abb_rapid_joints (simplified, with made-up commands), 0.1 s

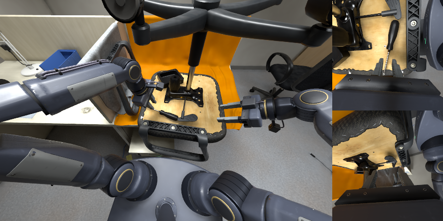R joints -42 -21 -41 117 15 65 101, 327 -177 199, 23 73 -64, -95 30 0, 60. L joints -13 -1 8 113 -11 61 104, 365 126 152, 18 -23 -96, -96 16 -22, 24. Torso joints 318. Base. Head 9 54. Camera 43 10 572, 57 9 -81, 15 -99 0
T_ROB_R: MoveAbsJ [-42.2,-21.0,-41.5,117.0,15.3,64.9,101.0], v10, fine, tool0;
T_ROB_R: g_MoveTo 60.2;
T_ROB_L: MoveAbsJ [-13.5,-1.1,8.4,112.7,-11.0,61.2,104.1], v10, fine, tool0;
T_ROB_L: g_MoveTo 24.2;
Set_torso [318.0];
Set_base [0.0,0.0,0.0];
Set_head [8.7,54.5];

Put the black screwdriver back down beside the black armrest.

T_ROB_R: MoveAbsJ [-42.1,-21.0,-41.4,117.0,15.2,64.9,101.1], v10, fine, tool0;
T_ROB_L: MoveAbsJ [-11.0,-5.9,5.2,115.1,0.0,57.0,104.1], v200, fine, tool0;
T_ROB_L: g_MoveTo 60.2;
Set_base [0.2,0.0,0.0];
Set_head [8.6,54.5];
